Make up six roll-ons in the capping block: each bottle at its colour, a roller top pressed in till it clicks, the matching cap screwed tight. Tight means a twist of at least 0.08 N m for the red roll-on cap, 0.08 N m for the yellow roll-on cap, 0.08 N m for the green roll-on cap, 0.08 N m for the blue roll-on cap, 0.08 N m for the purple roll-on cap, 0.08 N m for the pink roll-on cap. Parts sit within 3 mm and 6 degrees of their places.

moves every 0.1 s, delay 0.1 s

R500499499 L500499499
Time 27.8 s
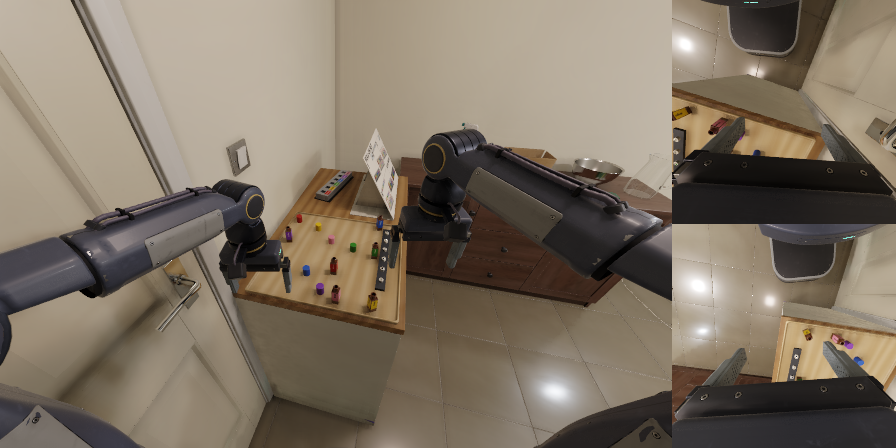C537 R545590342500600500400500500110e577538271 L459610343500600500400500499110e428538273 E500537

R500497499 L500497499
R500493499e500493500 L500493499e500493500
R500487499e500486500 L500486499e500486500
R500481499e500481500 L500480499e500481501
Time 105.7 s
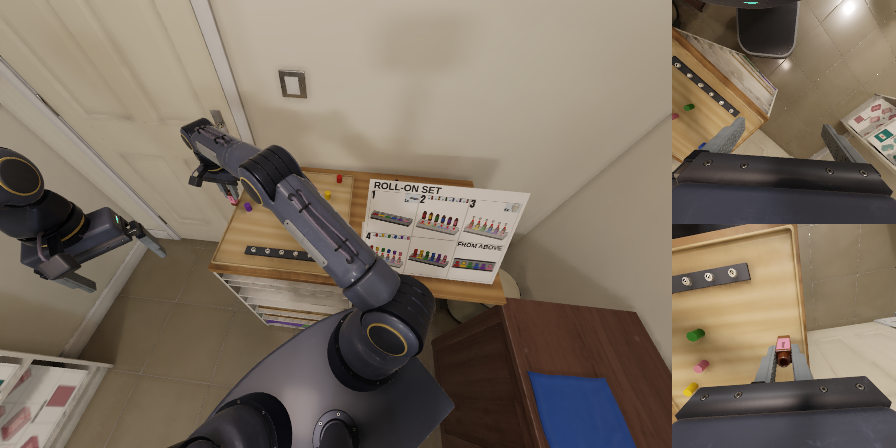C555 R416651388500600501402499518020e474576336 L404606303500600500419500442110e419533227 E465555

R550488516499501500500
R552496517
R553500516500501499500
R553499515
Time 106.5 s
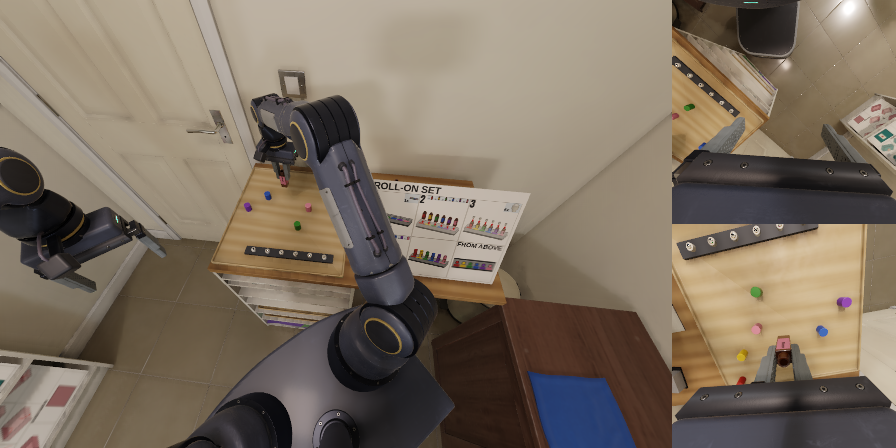C555 R461643403499600500402499522020e499556340 L404606303500600500419500442110e418533227 E465555

R554499510
R554499509500501500500
R553499507
R555499506500501500500
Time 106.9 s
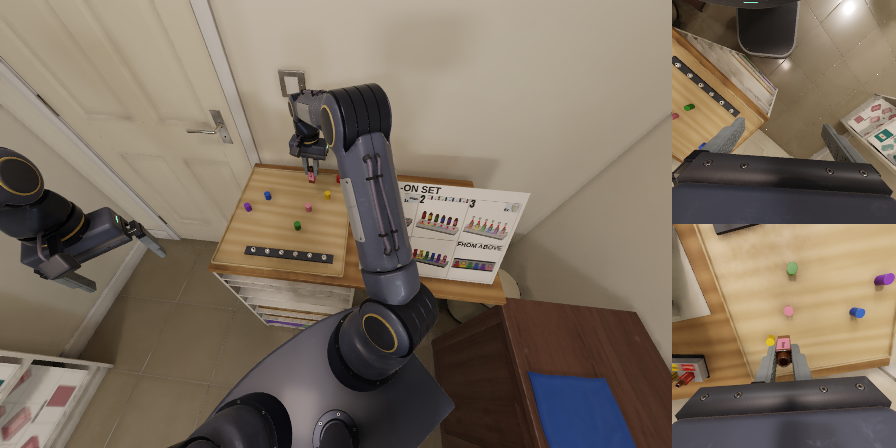C555 R481643407500600500403500523020e510552341 L404606303500600500419500442110e418533227 E465555

R554499505
R555499505500502499500
R555499504
R555499502500501500500
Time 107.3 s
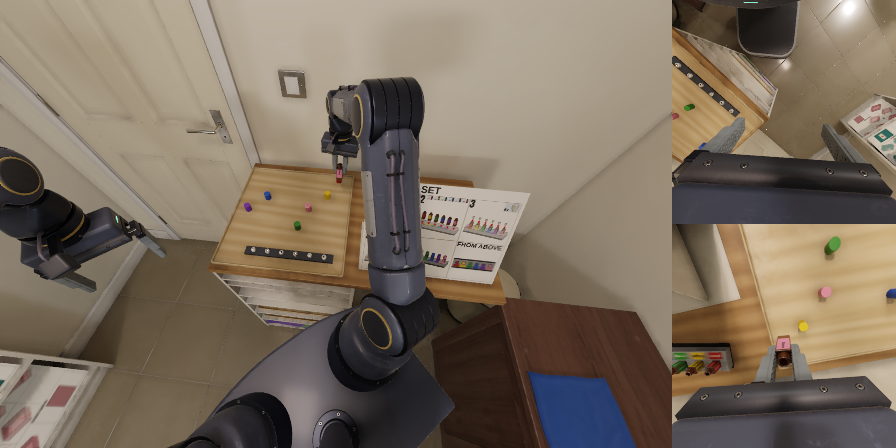C555 R507643411500600500403500524020e522550341 L404606303500600500419500442110e418533227 E465555

R554499501
R554499501501501500500
R555499499
R553498498500501499500
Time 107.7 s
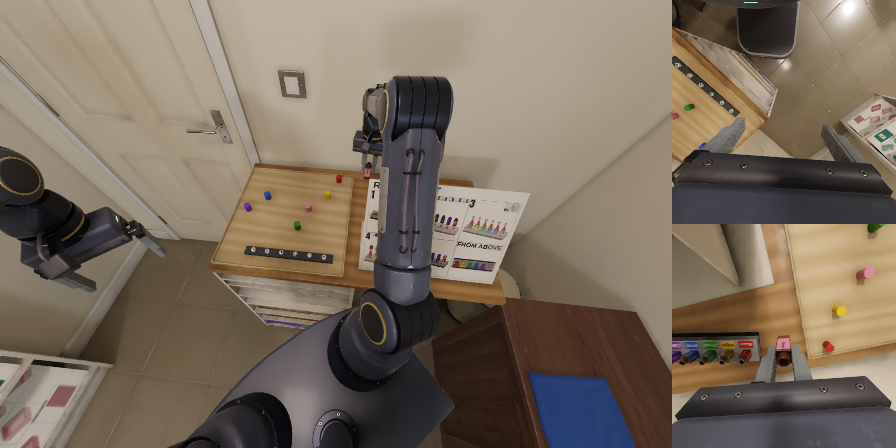C555 R532643412500600500403500526020e532550341 L404606303500600500419500442110e418533227 E465555

R554499497500502499500
R555499496
R555499495500501500500
R554498494500501500500
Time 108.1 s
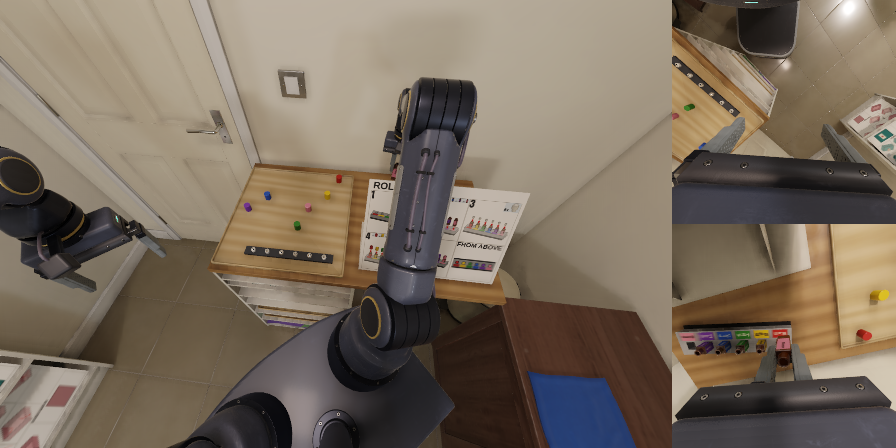C555 R552643411500600500404500528020e541551342 L404606303500600500419500442110e418533227 E465555

R554499493
R554499492500501500500
R554499491
R554499490501501499500
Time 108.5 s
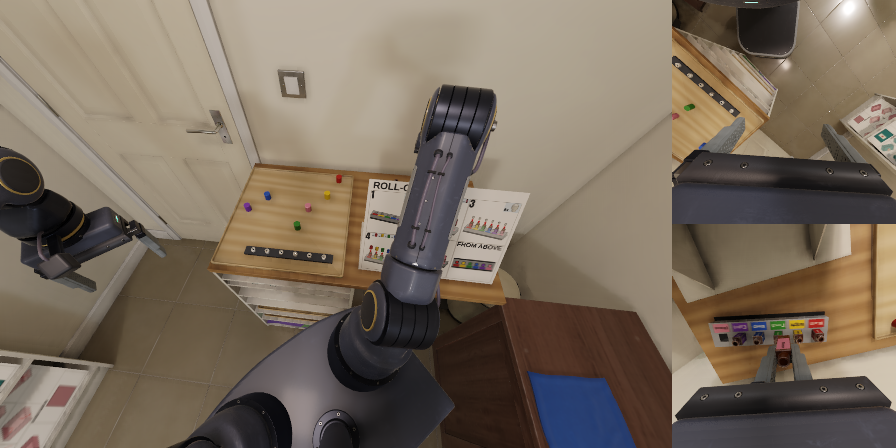C555 R579643409500600500404500529020e550554343 L404606303500600500419500442110e418533227 E465555

R553499489
R554500488500501500500
R549508488500502500500
R541519489
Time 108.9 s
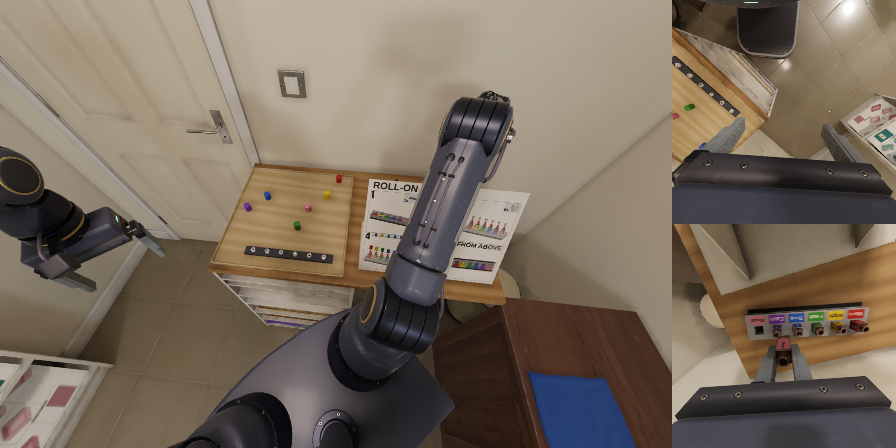C555 R603643405500600500405500530020e560560344 L404606303500600500419500442110e418533227 E465555

R526529493
R513535496
R504533497500501499500
R501524498
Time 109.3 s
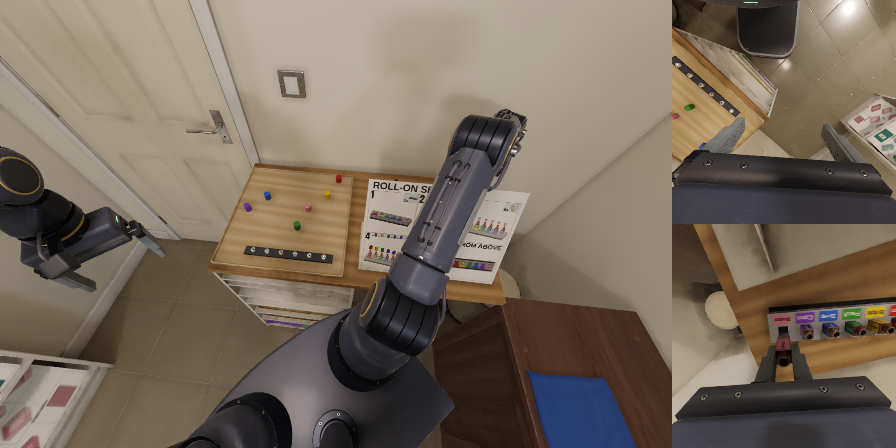C555 R615655402500600500405500531020e567569347 L403606303500600500419500442110e418533227 E465555

R500515499
R499509499
R499504499
R499501499
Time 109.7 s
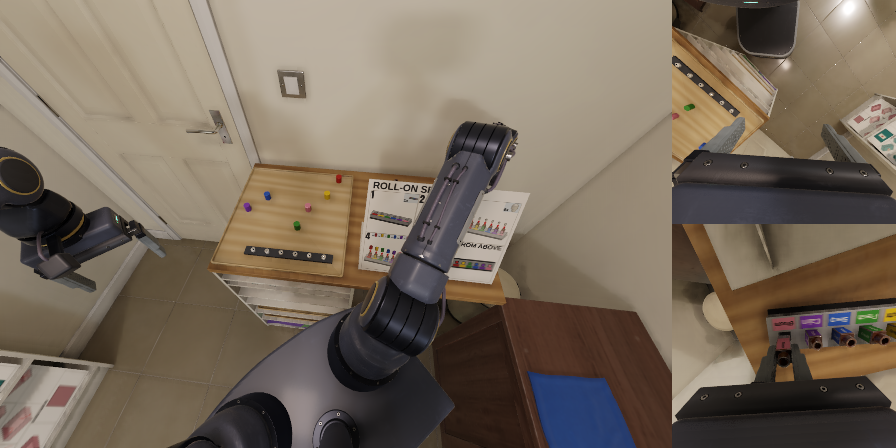C555 R616664402501600500405501532020e567573349 L403606303500600500419500442110e418533227 E465555

hold
hold
R500498498500500501500
hold
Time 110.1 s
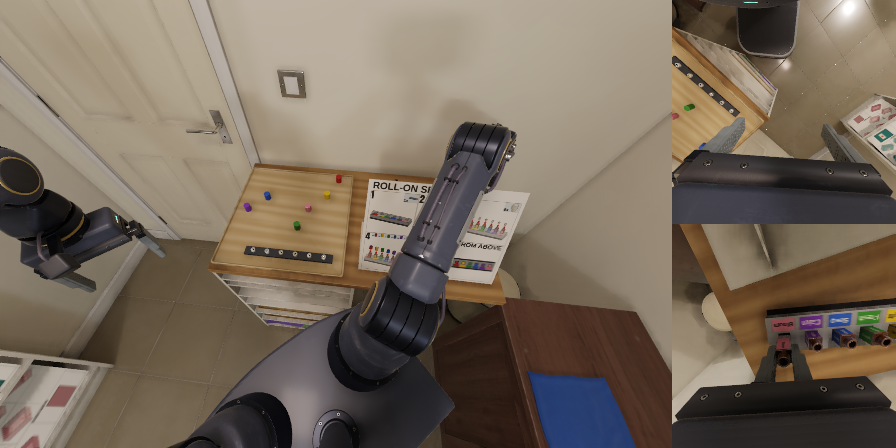C555 R615664402500600500405501532020e568573349 L403606303500600500419500442110e418533227 E465555

R500499499
hold
hold
R500501498
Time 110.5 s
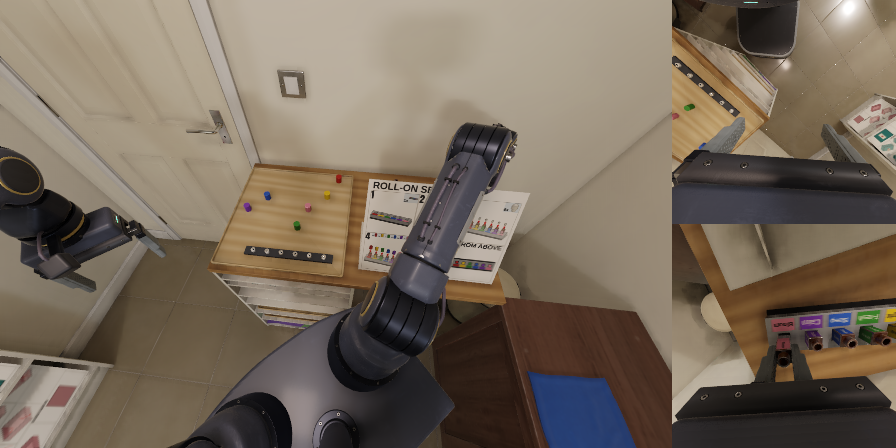C555 R615664402500600500405500532020e568573349 L403606303500600500419500442110e418533227 E465555

R500503498
R500506499
R500509499
R500512499e498507505
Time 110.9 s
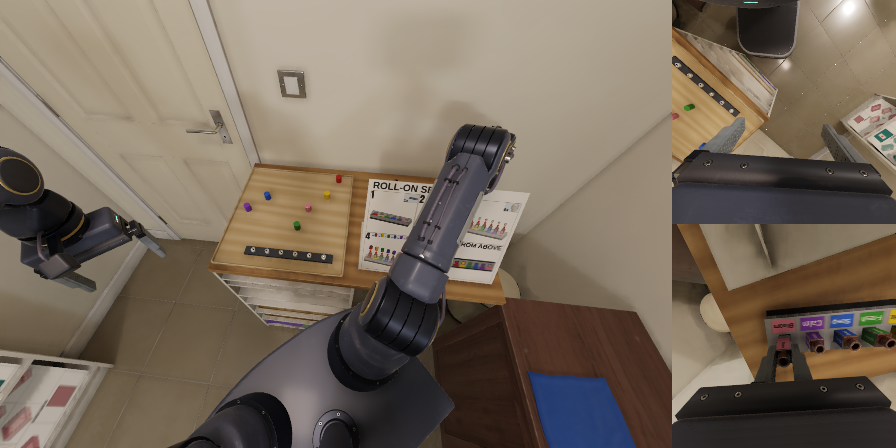C555 R616667402499600500405500532020e568574349 L403606303500600500419500442110e418533227 E465555

R500514498
R500510499
R500504499
R500500499
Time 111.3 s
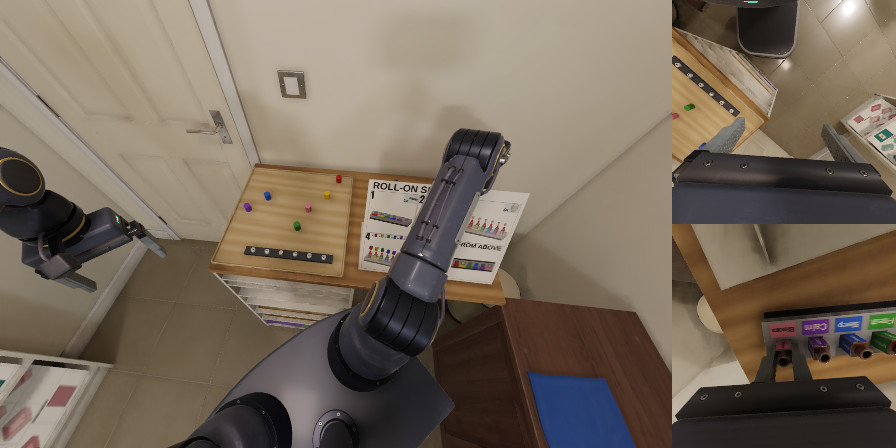C555 R615672402499600500405500532020e568578351 L404606303500600500419500442110e418533227 E465555

hold
hold
R500500498501500500511
hold
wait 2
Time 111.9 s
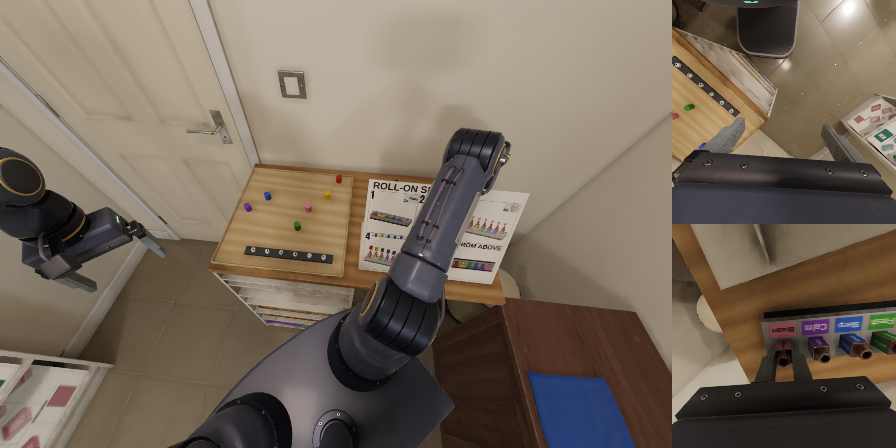C555 R616672402500600501405499532020e568577351 L404606303500600500419500442110e418533227 E465555

hold
hold
R500492499500500500497
R500483499
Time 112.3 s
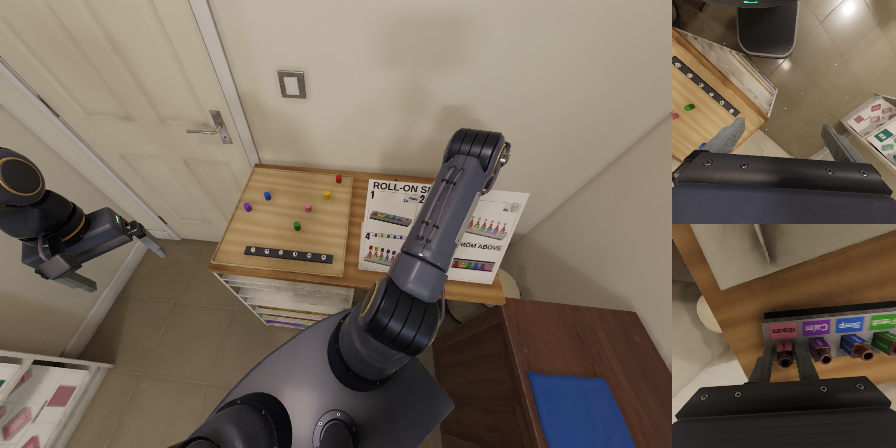C555 R615673402499600500405499532031e568577351 L404606303500600500419500442110e418533227 E465555

R495473500
R486466500
R472470502
R457484505
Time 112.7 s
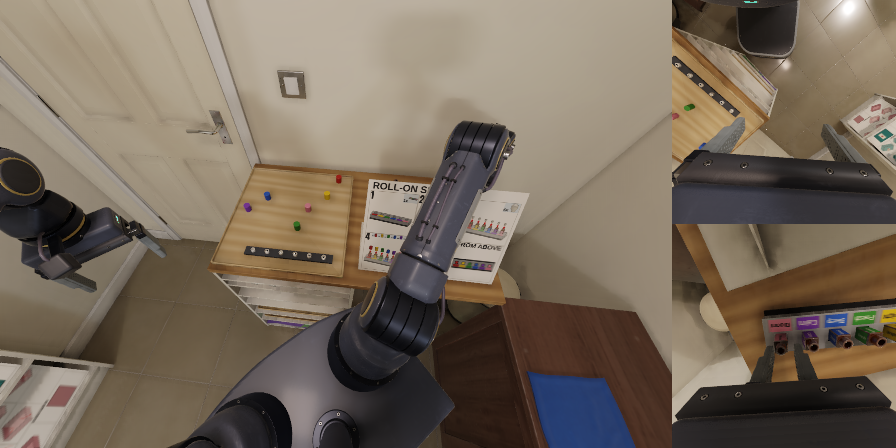C555 R614664402500600500405499532028e566571349 L403606303500600500419500442110e418533227 E465555

R449496508
R447499510
R446499511
R446499512
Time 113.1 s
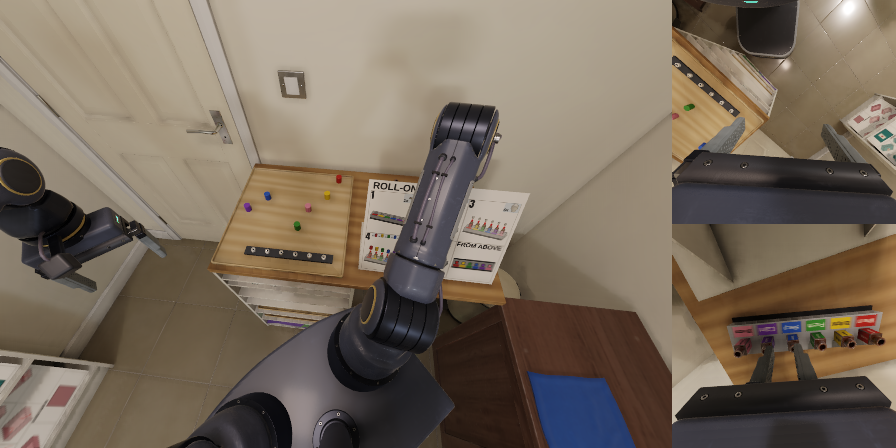C555 R593659406500600500405500532028e555562348 L404606303500600500419500442110e418533227 E465555

R448499513
R447499514500501500500
R448499512
R446499512
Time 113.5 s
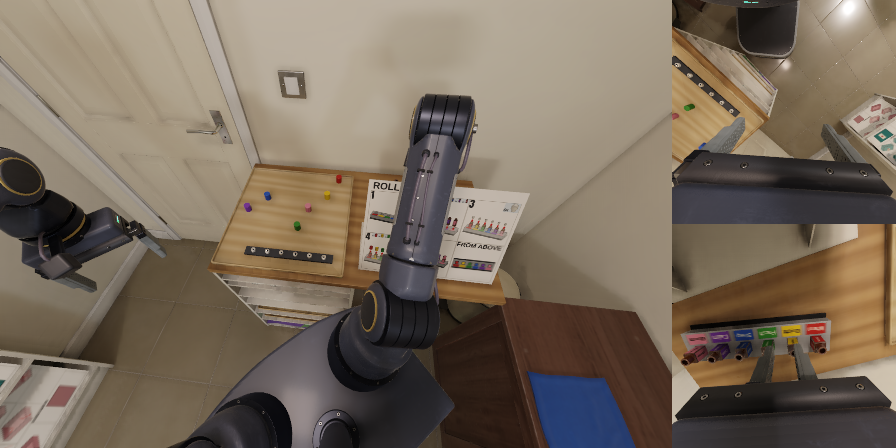C555 R572659411500600500405500532028e545560349 L404606303500600500419500442110e418533227 E465555

R446499511
R447498509
R446499505
R445499502
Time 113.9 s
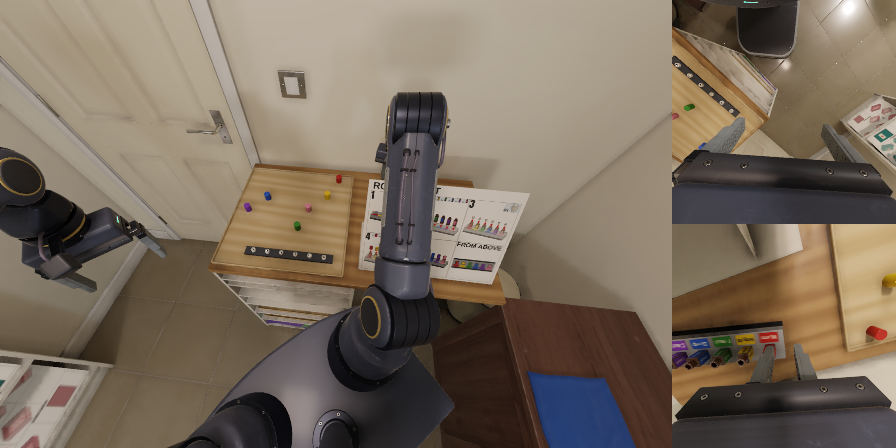C555 R549659417500600500406500533028e534560350 L404606303500600500419500442110e418533227 E465555

R447499497
R446499491
R449499483
R453499476
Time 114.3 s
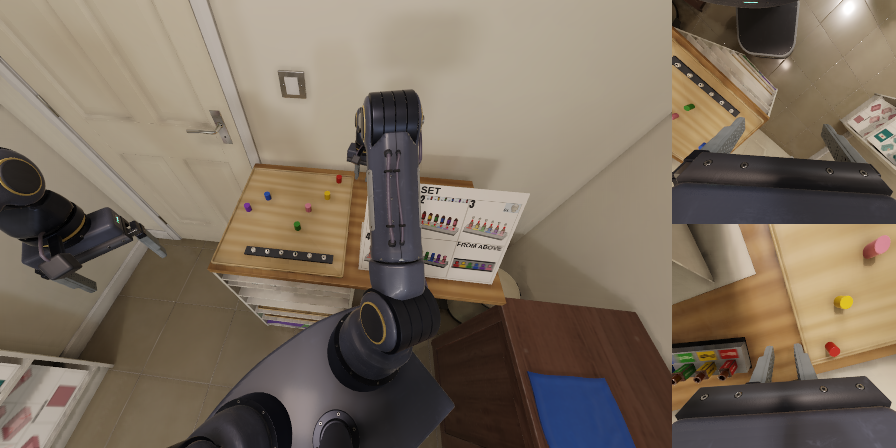C555 R522659416500600500406500533028e523559349 L404606303500600500419500442110e418533227 E465555

R457498467
R464498460
R470499454
R477499452500501500500
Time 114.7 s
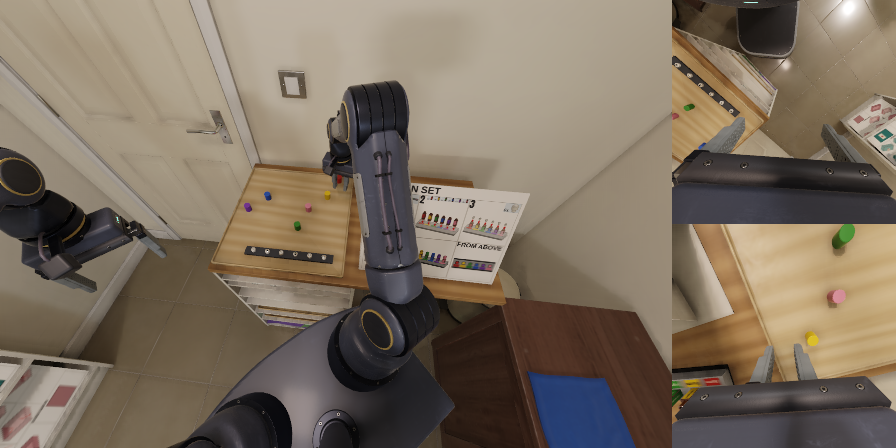C555 R503659403500600500406500533028e516552341 L404606303500600500419500442110e418533227 E465555

R481499448
R486499447e496482472
R490499447
R492499445
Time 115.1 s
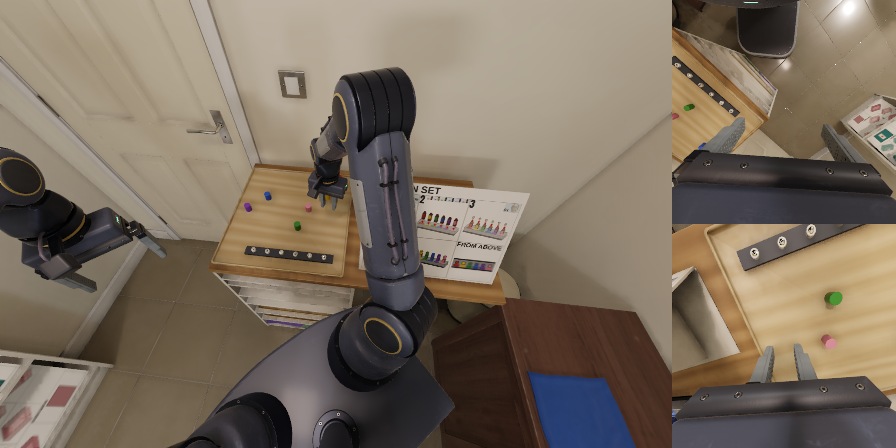C555 R495658384500600501406500534028e513543330 L404606303500600500419500442110e418533227 E465555

R495502445
R497507445
R499515454
R499525465
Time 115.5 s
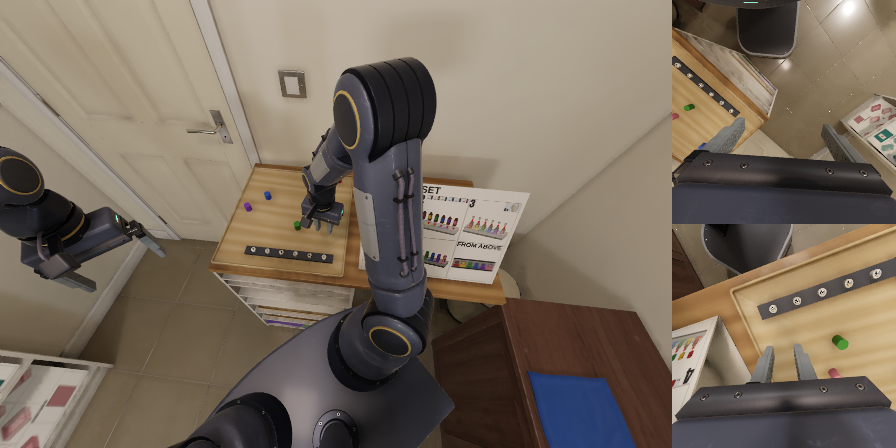C555 R492660358500600501406500534028e514536319 L404606303500600500419500442110e418533227 E465555

R500528479
R501524490
R501517496
R500510499
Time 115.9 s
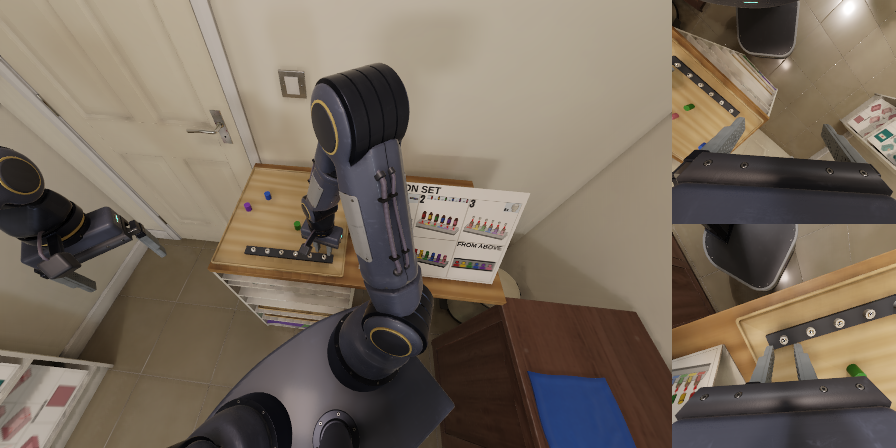C555 R492670348500600501406500534028e507540322 L404606303500600500419500442110e418533227 E465555

R500505499
hold
hold
R501499500
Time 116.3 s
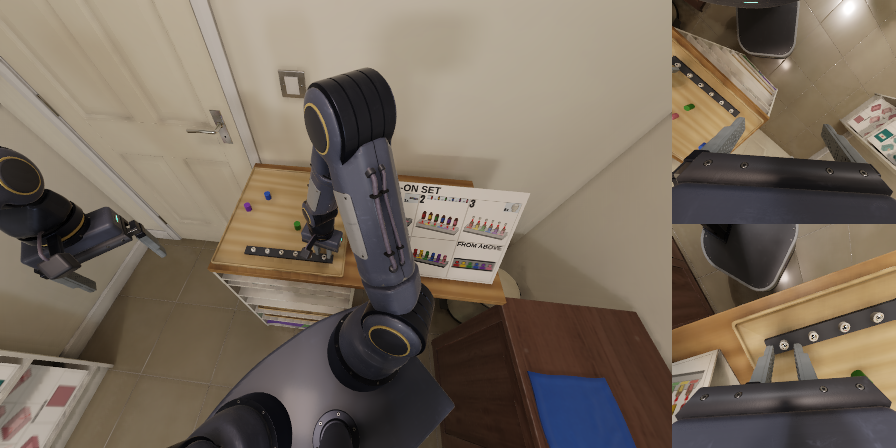C555 R492674347500600500406500534028e506541324 L404606303500600500419500442110e418533227 E465555

hold
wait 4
R500505500
R500510500
R500511500
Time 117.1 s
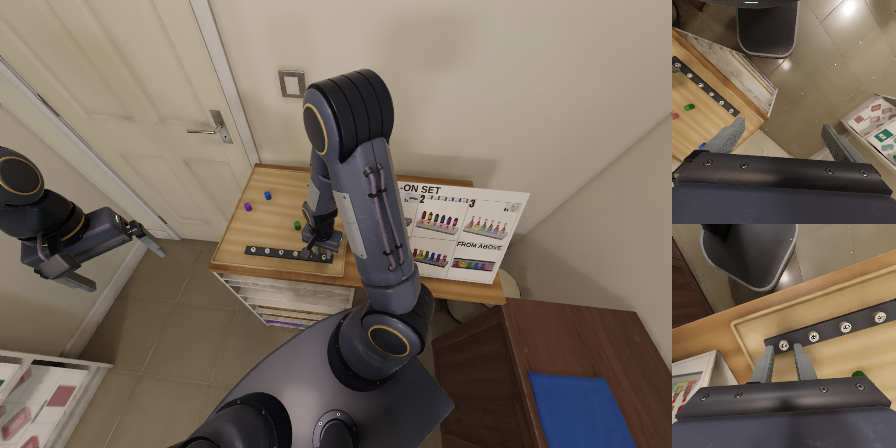C555 R492675347500600500406500534028e505542325 L404606303500600500419500442110e418533227 E465555

R500510499
R501507499
R501503499
hold
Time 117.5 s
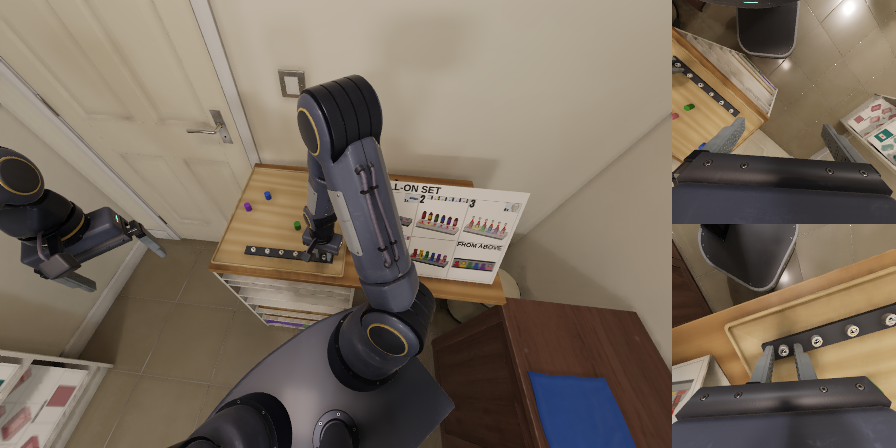C555 R492679347500600500406500534028e503545328 L404606303500600500419500442110e418533227 E465555

hold
R500500499500500500472
hold
hold
R501499500
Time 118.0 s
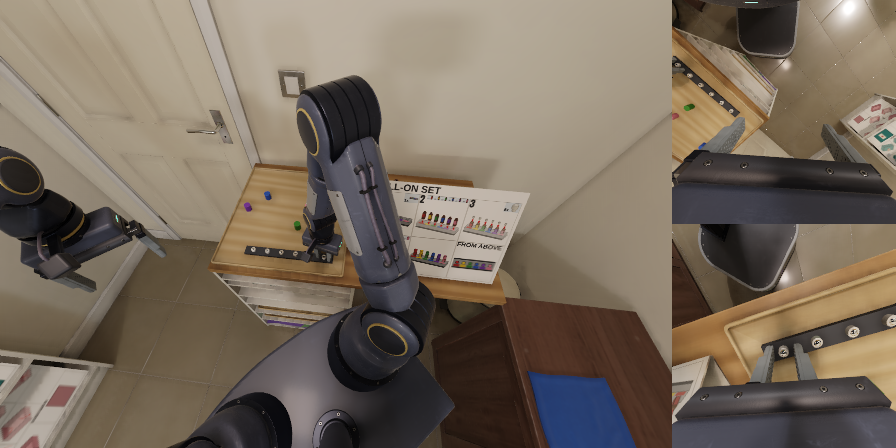C555 R491679347500600500406500534028e502545329 L404606303500600500419500442110e418533227 E465555

hold
hold
hold
hold
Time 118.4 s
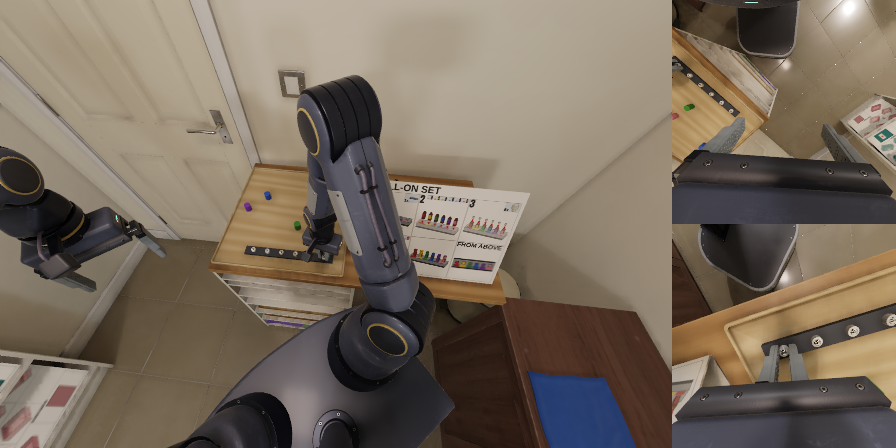C555 R492679347500600500406500534013e502545329 L404606303500600500419500442110e418533227 E465555

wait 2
R501489499
R500477501
R500464507
R499458515
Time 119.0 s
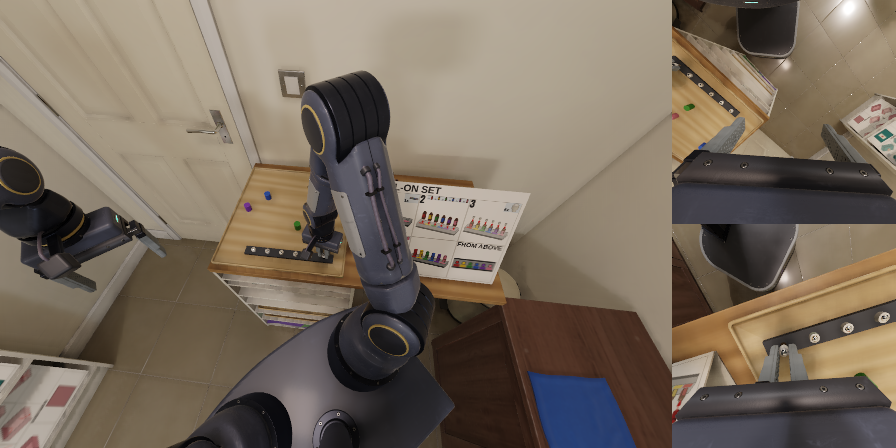C555 R492676347500600500406500534013e505542325 L404606303500600500419500442110e418533227 E465555

R499460528
R501468540
R504476550
R508485552
